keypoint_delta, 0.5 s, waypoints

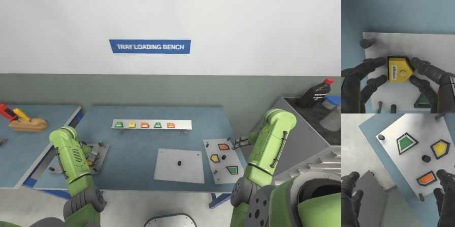R 417 606 313, 0 100 0, -88 0 47, 126, tips 18 -74 147, 18 74 147, -18 74 147, -18 -74 147. L -474 712 307, 0 100 -1, -100 0 2, 41, tips 19 28 147, 18 -28 147, -18 -28 147, -18 29 147. Base. Camera 744, 0 71 70, 100 0 0

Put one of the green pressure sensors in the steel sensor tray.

R500500500500500500500500500m500500500r500500500 L525467511492499501507499513t500504500i500496500m500495500r500503500 B500500500
